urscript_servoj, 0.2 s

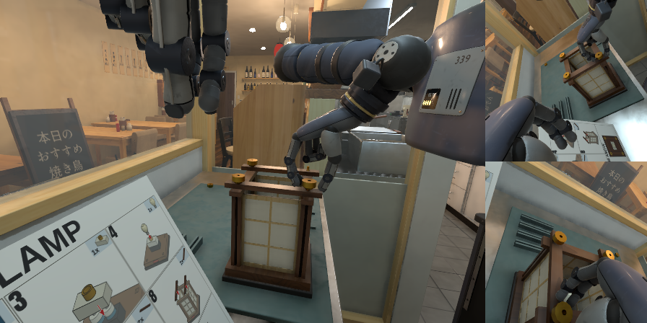R joints 91 -8 -96 107 68 -115 147, 381 85 239, 3 3 -100, 82 -57 1, 30, tips 14 24 125, 25 69 125, 6 69 125, -10 43 59, -22 40 54. L joints 89 60 -65 72 119 -102 -69, 521 370 384, 0 0 -100, 0 100 0, 20, tips 15 -29 124, 24 -65 125, 6 -64 125, -10 -40 66, -21 -39 60. Torso joints 760. Base. Camera 482 520 380, 4 -97 -24, -100 -5 2
servoj([1.5964, -0.1391, -1.6746, 1.8754, 1.1880, -2.0085, 2.5676]) # right
rq_move(176) # right
set_thumb([0.014, 0.024, 0.125]) # right
set_index([0.025, 0.069, 0.125]) # right
set_middle([0.006, 0.069, 0.125]) # right
set_ring([-0.010, 0.043, 0.059]) # right
set_little([-0.022, 0.040, 0.054]) # right
servoj([1.5476, 1.0551, -1.1387, 1.2553, 2.0778, -1.7813, -1.2047]) # left
rq_move(201) # left
set_thumb([0.015, -0.029, 0.124]) # left
set_index([0.024, -0.065, 0.125]) # left
set_middle([0.006, -0.064, 0.125]) # left
set_ring([-0.010, -0.040, 0.066]) # left
set_little([-0.021, -0.039, 0.060]) # left
set_torso([0.760])
set_base([0.000, 0.000, 0.0000])

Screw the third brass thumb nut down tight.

rq_move(174) # right
set_thumb([0.015, 0.024, 0.125]) # right
set_index([0.024, 0.069, 0.125]) # right
set_middle([0.006, 0.070, 0.125]) # right
set_ring([-0.010, 0.040, 0.064]) # right
set_little([-0.021, 0.039, 0.058]) # right
set_thumb([0.015, -0.029, 0.125]) # left
set_index([0.023, -0.064, 0.126]) # left
set_ring([-0.010, -0.040, 0.065]) # left
set_little([-0.021, -0.039, 0.059]) # left
set_base([0.000, 0.000, -0.0004])
